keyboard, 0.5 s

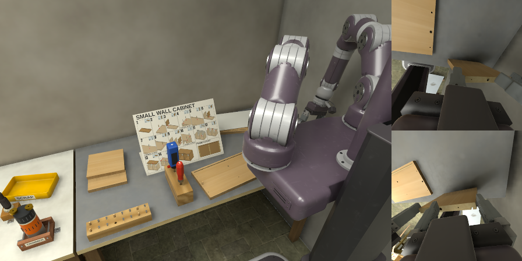R 539 675 992, -23 97 -10, 91 26 34, 91. L 407 691 916, 25 96 12, 82 -27 50, 0. Base. Camera 1659, -1 57 82, 100 2 0

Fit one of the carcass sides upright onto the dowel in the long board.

R> d3 s7 x1 L> d3 s7
